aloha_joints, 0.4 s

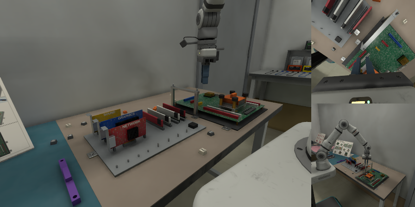R joints 27 31 107 0 42 -80, 517 -231 147, -1 0 -100, 81 -59 0, 14. Torso joints 514. Base. Camera 83 274 268, 81 -50 -32, -54 -84 -3
[0.467, 0.540, 1.873, -0.007, 0.733, -1.402, 0.13, 0.514, 0.000, 0.000, 0.000]

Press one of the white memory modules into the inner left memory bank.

[0.248, 0.603, 1.862, 0.008, 0.681, -0.563, 0.13, 0.514, 0.000, 0.000, 0.000]
